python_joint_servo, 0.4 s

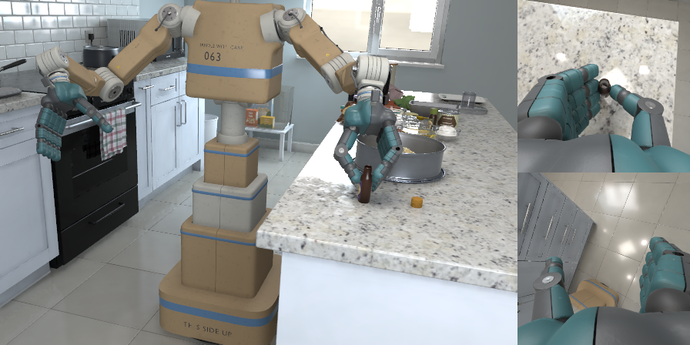R joints 31 34 85 64 -85 86, 647 -263 938, 37 53 -76, 35 -84 -41, 156, tips 0 -96 181, 43 93 184, 14 93 184, -14 93 184, -43 93 184. L joints 51 45 44 -141 66 -97, 771 584 979, 59 10 -80, 17 -99 0, 17, tips 0 24 180, 43 -19 183, 14 -19 184, -14 -19 183, -43 -19 183. Torso joints 519. Camera 1873 639 1324, -92 -26 -31, -28 96 4
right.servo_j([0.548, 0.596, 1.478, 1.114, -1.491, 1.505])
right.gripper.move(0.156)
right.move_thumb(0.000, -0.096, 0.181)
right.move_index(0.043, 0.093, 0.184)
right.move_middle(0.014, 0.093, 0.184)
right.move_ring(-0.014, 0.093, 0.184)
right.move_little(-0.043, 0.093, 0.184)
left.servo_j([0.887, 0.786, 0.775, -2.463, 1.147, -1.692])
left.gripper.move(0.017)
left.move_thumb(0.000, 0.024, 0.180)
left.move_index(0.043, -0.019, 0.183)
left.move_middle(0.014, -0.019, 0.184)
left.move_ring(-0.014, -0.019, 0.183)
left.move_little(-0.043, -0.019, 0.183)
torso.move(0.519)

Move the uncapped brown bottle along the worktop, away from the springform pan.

right.servo_j([0.548, 0.596, 1.481, 1.114, -1.491, 1.507])
left.servo_j([0.899, 0.784, 0.757, -2.469, 1.155, -1.696])
left.gripper.move(0.016)
